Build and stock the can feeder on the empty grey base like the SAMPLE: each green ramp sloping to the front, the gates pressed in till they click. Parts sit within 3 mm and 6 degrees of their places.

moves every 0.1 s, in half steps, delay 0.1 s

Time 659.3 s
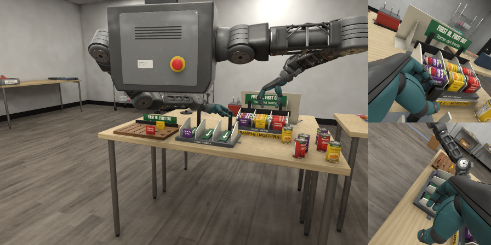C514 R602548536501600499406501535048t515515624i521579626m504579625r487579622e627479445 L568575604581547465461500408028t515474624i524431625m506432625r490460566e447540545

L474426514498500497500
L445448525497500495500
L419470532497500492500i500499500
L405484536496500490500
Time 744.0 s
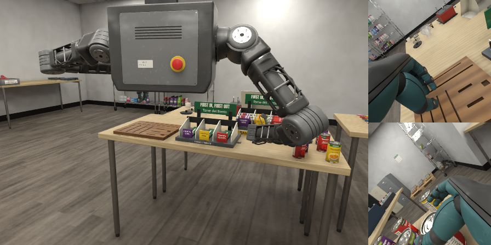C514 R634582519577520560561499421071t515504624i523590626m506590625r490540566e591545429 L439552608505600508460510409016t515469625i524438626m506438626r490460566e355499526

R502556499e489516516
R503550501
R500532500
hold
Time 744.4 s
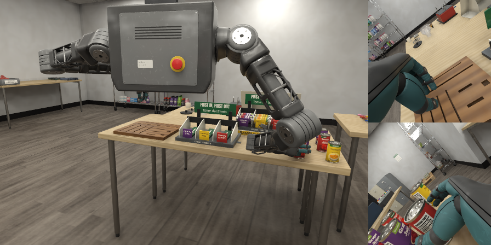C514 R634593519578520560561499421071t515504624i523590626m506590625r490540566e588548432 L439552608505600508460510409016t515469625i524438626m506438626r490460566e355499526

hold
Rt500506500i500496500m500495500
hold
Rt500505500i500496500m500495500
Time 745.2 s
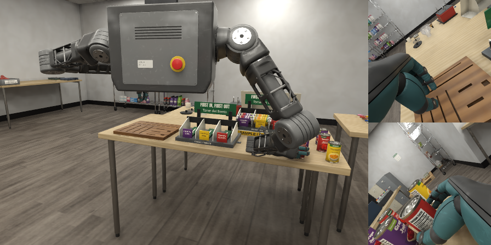C514 R634594519577520560561499421055t515513624i523584625m506582626r490540566e587549432 L439552608505600508460510409016t515469625i524438626m506438626r490460566e355499526

Rt500504500i500495500m500495500
Rt500499500i500495500m500499500
Rt500507500m500496499
Rt502526495i499489498m500488496r500500498
Rt504543486i498481495m500480493r500500497
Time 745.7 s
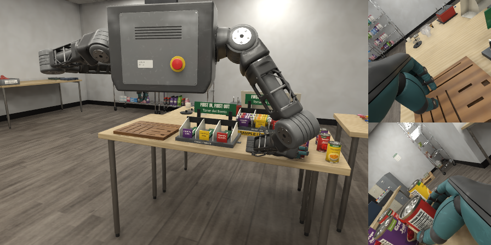C514 R634594519577520560561499421050t515513624i523578626m506578626r490540566e587549432 L439552608505600508460510409016t515469625i524438626m506438626r490460566e355499526

R500498500t505547482i498477494m500478492r500500497
R500484500t505547482i498475494m499476492r500500497
R502468499r500500497
R503460501r500500497
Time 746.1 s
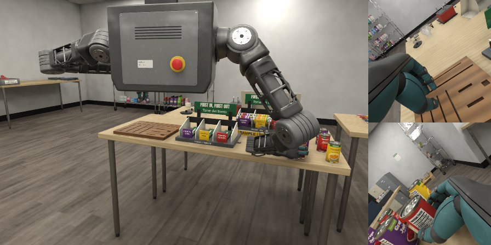C514 R634594519577521560561499421045t515517624i523578625m506577625r490540562e588548432 L439552608505600508460510409016t515469625i524438626m506438626r490460566e355499526

R503464501r500500497
R500478500
Rr500501497
R500498500
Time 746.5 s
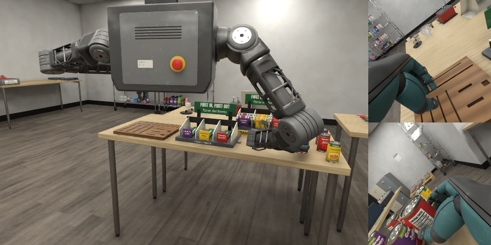C514 R634587519577521560561500421045t515517624i523578625m505577625r490541558e589546430 L439552608505600508460510409016t515469625i524438626m506438626r490460566e355499526

hold
Rr500501499
R498480501e511492498
R497444502502500499500e520480490
R486418508506496491500e520478487
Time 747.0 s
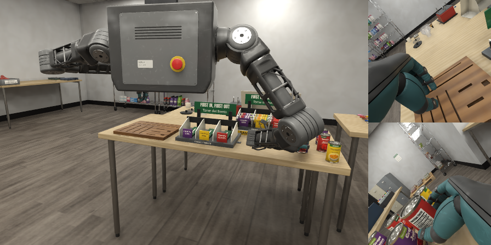C514 R634585519577520560561499421045t515517624i523578625m505577625r490542556e591545429 L439552608505600508460510409016t515469625i524438626m506438626r490460566e355499526

R467418516511490479500e499494487
R451432524514484470500e480510491
R443448526518484468500e475518497
R444456528518484468500e469522503
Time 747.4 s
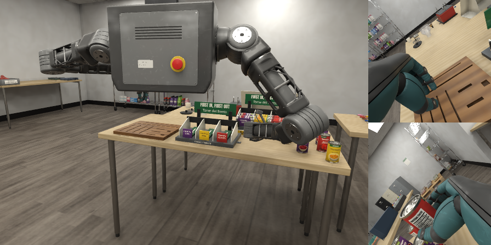C514 R628570522575508565566497425045t515517624i523578625m505577625r490542556e590544427 L439552608505600508460510409016t515469625i524438626m506438626r490460566e355499526

R447458528517482466500e474520507
R447460528517482466500e487514513
R447460528518482465500e501510521
R447458528519482467500e496514519
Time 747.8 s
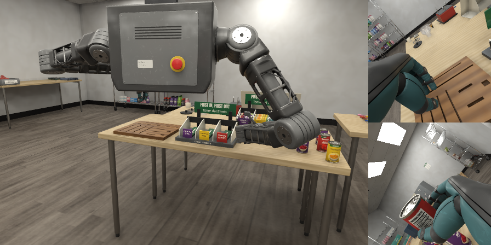C514 R615560528565481574573489433045t515517625i523578625m505577625r490542556e586548430 L439552608505600508460510409016t515469625i524438626m506438626r490460566e355499526

R448458530519482467500e482518516
R447460528518484468500
R447458528517484466500
R448458530517482466500
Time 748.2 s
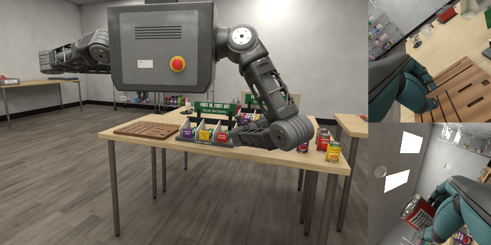C514 R605552533551461577577481439045t515517625i523578625m505577625r490542556e583551432 L439552608505600508460510409016t515469625i524438626m506438626r490460566e355499526

R451456531519482467500
R450458529518482468500
R448456530518482468500
R451456531517484466500
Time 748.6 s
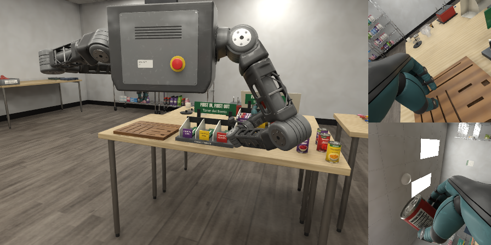C514 R594543539531442575578470445045t515517625i523578625m505577625r490542556e585553439 L439552608505600508460510409016t515469625i524438626m506438626r490460566e355499526

R451456531519484467500
R449456532518482468500
R449456532518482468500
R451456531517482466500t504547481r500501500
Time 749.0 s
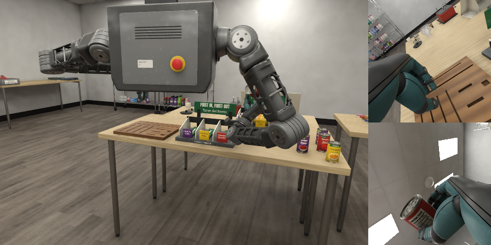C514 R583534545508429570576459450045t515517625i523578625m505577625r490542556e588554447 L439552608505600508460510409016t515469625i524438626m506438626r490460566e355499526

R451456531517484466500e524494549
R454458531517484466500
R455460530517484466500
R459466528517484466500
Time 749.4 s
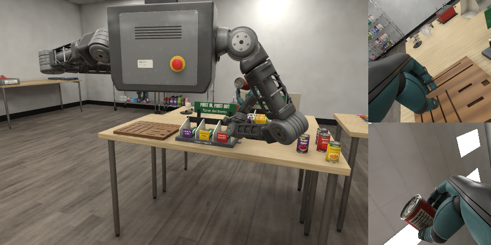C514 R572525550483422560571448452045t514517624i523578625m505577625r490543556e592553456 L439552608505600508460510409016t515469625i524438626m506438626r490460566e355499526

R462472526517484466500
R467478526515484464500
R471480525515486464500
R475484525513486464500
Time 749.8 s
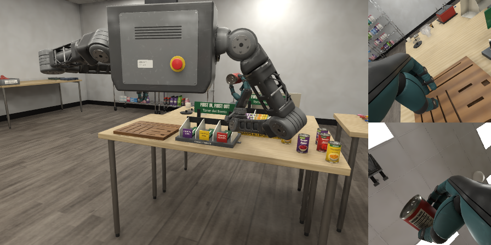C514 R563520555458423548562437453045t514517624i523578625m505577625r490543556e595551466 L439552608505600508460510409016t515469625i524438626m506438626r490460566e355499526

R477488524513486464500
R481492522513488464500
R482496521515488464500
R488498515511490472500
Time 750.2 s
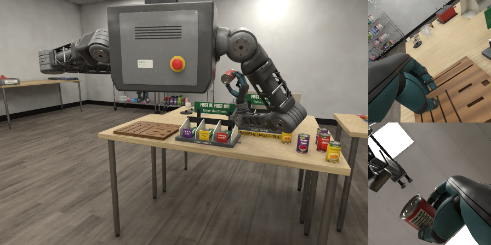C514 R557518559436432536549428452045t514517624i523578625m505577625r490543556e599547475 L439552608505600508460510409016t515469625i524438626m506438626r490460566e355499526

R494500509505494485500
R498500501
R499500498500500500500
hold
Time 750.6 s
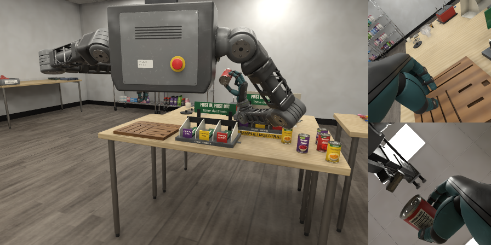C514 R556518561426440530542424451045t514517624i523578625m505577625r490543556e600545479 L439552608505600508460510409016t515469625i524438626m506438626r490460566e355499526

R499500503501500497500
R495502508505496485500
R491504513511492472500
R492504517514490465500
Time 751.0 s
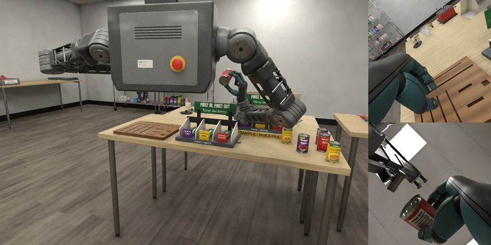C514 R555519561424442529540423450045t514517624i523577625m505577625r490543556e600544480 L439552608505600508460510409016t515469625i524438626m506438626r490460566e355499526

R492506517513490464500
R492510517512490462500
R495514515513490461500
R497516514513490461500
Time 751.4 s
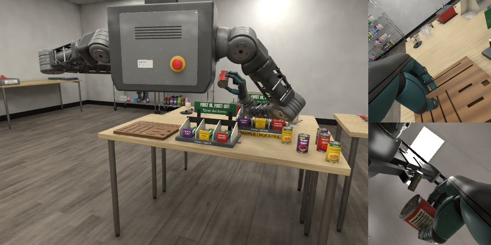C514 R553521564410461519524420445045t514517624i523577625m505577625r490543556e603539488 L439552608505600508460510409016t515469625i524438626m506438626r490460566e355499526

R499518513513490464500
R499518513513490464500
R499522513512492462500
R500522512513492461500
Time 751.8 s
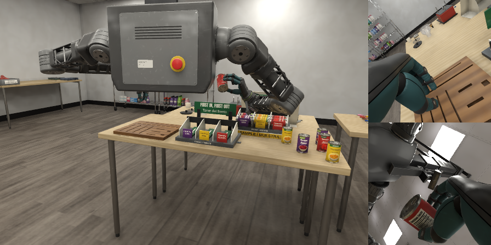C514 R552526566402484509507421439045t514517624i523577625m505577625r490543556e604534495 L439552608505600508460510409016t515469625i524438626m506438626r490460566e355499526

R502524511513492461500
R504526510512492462500
R504528510512492462500
R505530508512492462500
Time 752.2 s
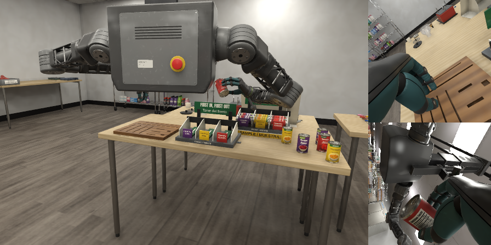C514 R552532568401510504490427432045t514517624i523577625m505577625r490543556e605529501 L439552608505600508460510409016t515469625i524438626m506438626r490460566e355499526

R504530510513492461500
R504532510513494461500
R504532507513494461500
R506532506512494462500
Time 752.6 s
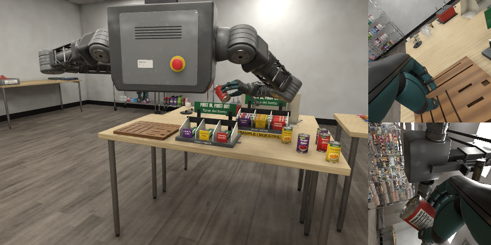C514 R553539570407535501476438425045t514517624i523577625m505577625r490543556e606524505 L439552608505600508460510409016t515469625i524438626m506438626r490460566e355499526

R504532507512492462500
R505532508512492462500
R503534508513492461500
R504534507513494461500t506547481m500477493
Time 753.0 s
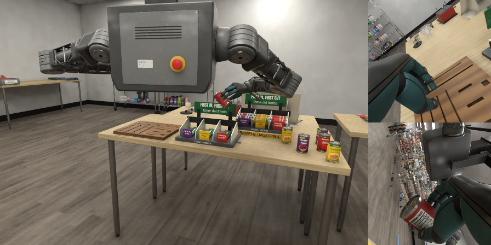C514 R555547571419559500465452419045t514517624i523578625m505577625r490543556e606520508 L439552608505600508460510409016t515469625i524438626m506438626r490460566e355499526

R503534505513494461500
R504534507513494464500
R503534508513492464500
R501536506512492462500
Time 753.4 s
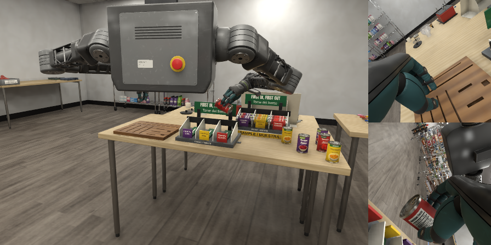C514 R556555573437578503459470414045t515517625i523578625m506577625r490543556e607516509 L439552608505600508460510409016t515469625i524438626m506438626r490460566e355499526

R501536506513494461500
R503536505513494461500
R503534505512494462500
R501534506512492462500
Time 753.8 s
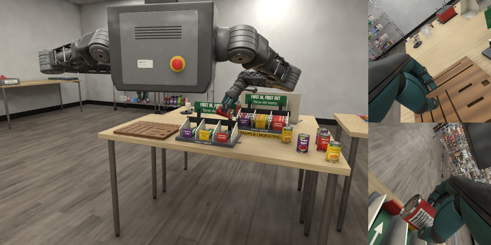C514 R558563574459591508458489410045t516517624i523578625m506577625r490543556e607514511 L439552608505600508460510409016t515469625i524438626m506438626r490460566e355499526

R501536506512494466500
R502536503508496476500
R501534502505498485500
R500522500502498492500
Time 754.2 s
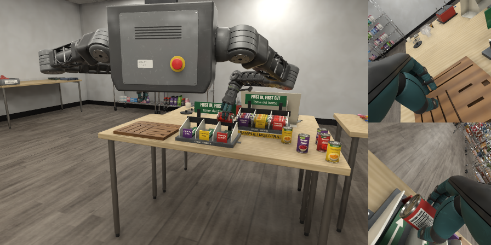C514 R559570575480597514461505408045t516517624i523578625m506577625r490543556e606513512 L439552608505600508460510409016t515469625i524438626m506438626r490460566e355499526

hold
R500500500
hold
hold
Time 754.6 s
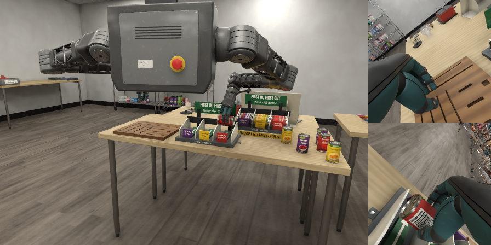C514 R559574575484598515462507408045t516517624i523578625m506577625r490543556e605514513 L439552608505600508460510409016t515469625i524438626m506438626r490460566e355499526

R499500498501500502500
R499504498500498504500
R499514498500498504500
R497524499
R498536501
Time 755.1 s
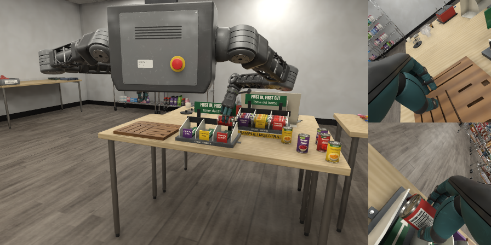C514 R559575575481597515462507408045t516517624i523578625m506577625r490543556e605514512 L439552608505600508460510409016t515469625i524438626m506438626r490460566e355499526

R500544500
R502548499
R502546499
R500540500t504547481
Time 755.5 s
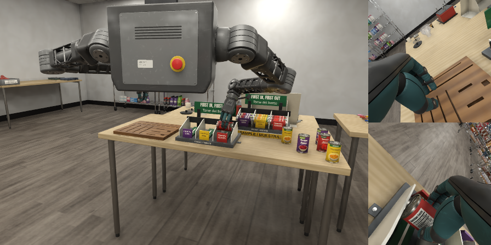C514 R558583575481597515462507408045t516517624i523578625m506577625r490543556e604517513 L439552608505600508460510409016t515469625i524438626m506438626r490460566e355499526

R498530501
R500516500
hold
hold
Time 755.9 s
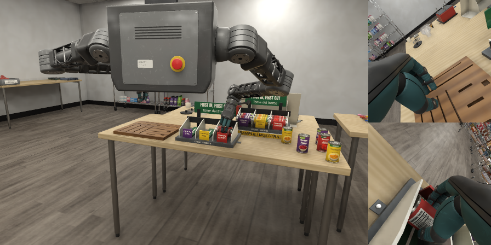C514 R558590575481597515462507408045t515517624i523578625m506577625r490543556e602520513 L439552608505600508460510409016t515469625i524438626m506438626r490460566e355499526

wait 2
Rt501525494i499487498m500488497
Rt501500500i500499500m500499500
Rt500498500i500502500m500502500
Rt500497500i500504500m500504500
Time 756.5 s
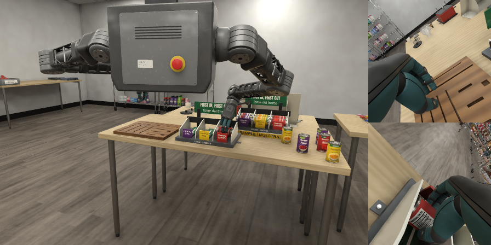C514 R558590575481597515462507408047t515516625i523578625m506578626r490543556e602520513 L439552608505600508460510409016t515469625i524438626m506438626r490460566e355499526

Rt500490499i500509500m500509500r500499502
Rt500492500i500508500r500498506
Rt500497500i500504500m500501500r500497507
Rt500502500r500498506
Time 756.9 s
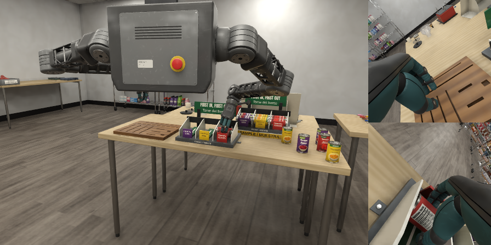C514 R558589575481597515462507408064t516507624i524587626m506586626r490542558e602520513 L439552608505600508460510409016t515469625i524438626m506438626r490460566e355499526

Ri500498500r500499504
Rt500502500i500496500
Rm500498499
Rr500500501
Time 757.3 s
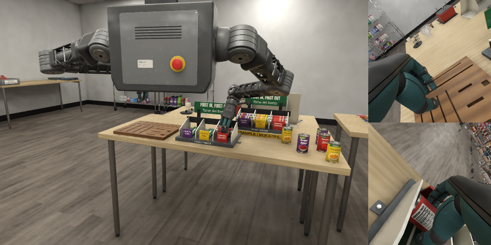C514 R558589575481597515462507408061t516509624i524586625m506584626r490540565e602520513 L439552608505600508460510409016t515469625i524438626m506438626r490460566e355499526

R500480500m500499500
R500444500m500501500
R500422500499502510500t499494500i500506500m500507500
R501432497494506525500
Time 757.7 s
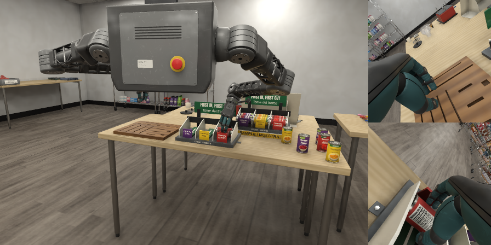C514 R558585575481597515463507408059t516510624i524584625m506583625r490540566e603518512 L439552608505600508460510409016t515469625i524438626m506438626r490460566e355499526

R502450492492508536500
R501458490489508540500
R499458491489508540500
R499460491490508541500
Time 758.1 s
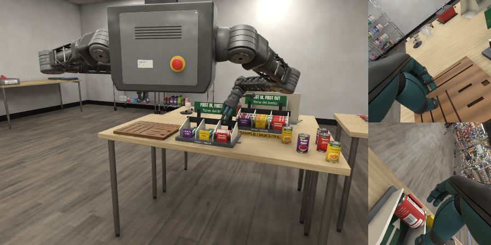C514 R558573574463592512458495409070t515504624i524590626m506589625r490540566e607517509 L439552608505600508460510409016t515469625i524438626m506438626r490460566e355499526

R499462491492508540500
R501462490491510539500
R501460490491510539500
R499460491491508539500
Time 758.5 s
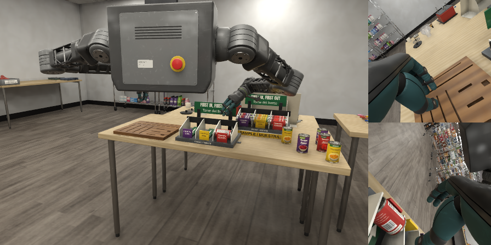C514 R557564572440579509457477413071t515504624i524590625m506589625r490540566e608519506 L439552608505600508460510409016t515469625i524438626m506438626r490460566e355499526

R498462489492508540500
R496462490492508540500
R498462489489508540500
R498464489489508540500
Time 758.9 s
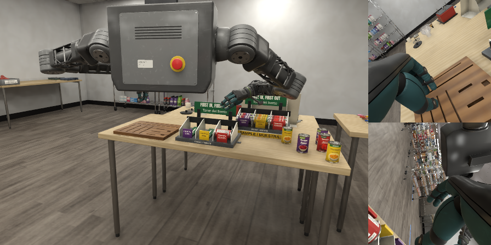C514 R556556570421561510460461417071t515504624i524590625m506589625r490540566e609521502 L439552608505600508460510409016t515469625i524438626m506438626r490460566e355499526

R498464489491510539500
R498464489492510540500
R498462489492508540500
R498464489492508540500
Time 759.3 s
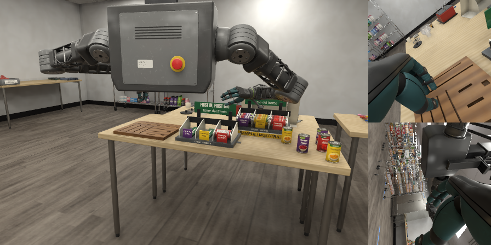C514 R555547568408538512467446423071t515504624i524590625m506589625r490540566e609525498 L439552608505600508460510409016t515469625i524438626m506438626r490460566e355499526

R497464488491508539500
R497468488489510540500e501516476
R498468489489510540500
R500470488492510540500
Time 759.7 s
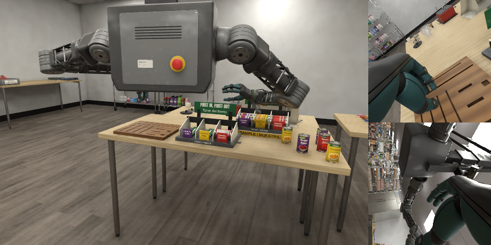C514 R554539566402513516480434428071t515504624i524590625m506589625r490540566e609529494 L439552608505600508460510409016t515469625i524438626m506438626r490460566e355499526

R501472487492508540500
R501474487492508540500
R503474489491510539500
R504476488491510539500
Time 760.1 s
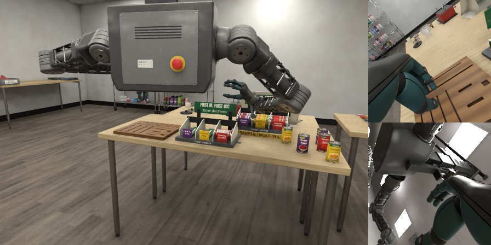C514 R554532563403487522495426433071t515504624i524590625m506589625r490540566e608533488 L439552608505600508460510409016t515469625i524438626m506438626r490460566e355499526

R506480487491510539500
R506482487489510540500
R507484489489512540500
R510486486491512539500
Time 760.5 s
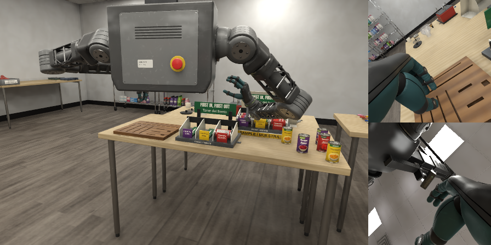C514 R556527561412464530510422438071t515504624i524590625m506589625r490540566e606538482 L439552608505600508460510409016t515469625i524438626m506438626r490460566e355499526

R510490489493510530500
R506496494496504517500
hold
hold
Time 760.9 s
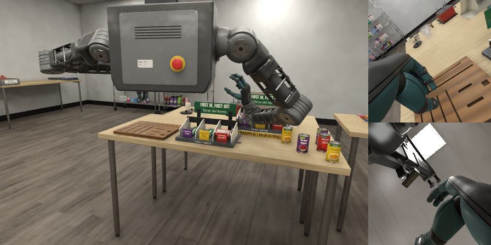C514 R558524560423449538522423441071t515504624i524590625m506589625r490540566e604542477 L439552608505600508460510409016t515469625i524438626m506438626r490460566e355499526

hold
R506498494497504514500
R511494488492510529500
R515496483489512540500
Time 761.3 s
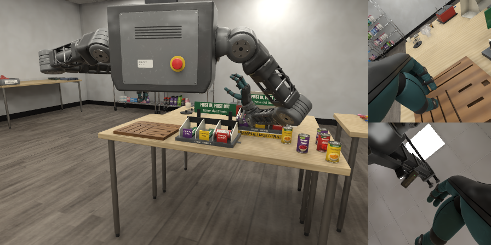C514 R559523559427445539526423441071t515504624i524590625m506589625r490540566e603543475 L439552608505600508460510409016t515469625i524438626m506438626r490460566e355499526

R518498484489512540500
R522502486491512539500
R525506487490512537500
R529510486488514538500
